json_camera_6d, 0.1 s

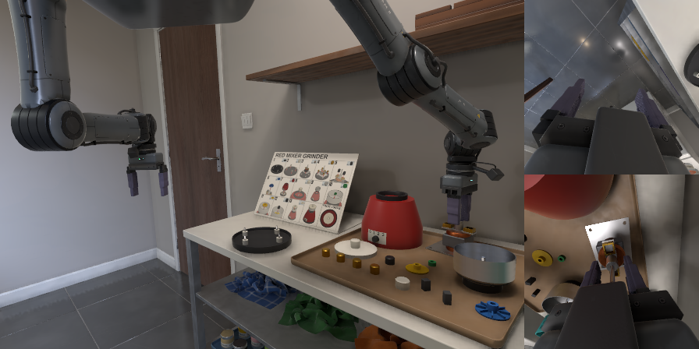R 544 120 851, 5 99 14, 83 -11 54, 44. L -359 55 976, 5 99 14, 98 -2 -20, 94. Base. Camera 365, -5 -99 -14
{"right": {"position": [0.544, 0.120, 0.851], "rotation": [-0.550, -0.092, 0.830, 0.834, -0.115, 0.540], "gripper": 0.044}, "left": {"position": [-0.359, 0.055, 0.976], "rotation": [0.200, -0.146, 0.969, 0.979, -0.018, -0.204], "gripper": 0.094}, "base": [0.000, 0.000, 0.000]}

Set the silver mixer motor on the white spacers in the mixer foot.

{"right": {"position": [0.545, 0.136, 0.853], "rotation": [-0.549, -0.092, 0.830, 0.834, -0.119, 0.539], "gripper": 0.044}, "left": {"position": [-0.359, 0.055, 0.976], "rotation": [0.200, -0.146, 0.969, 0.979, -0.018, -0.204], "gripper": 0.094}, "base": [0.000, 0.000, 0.000]}
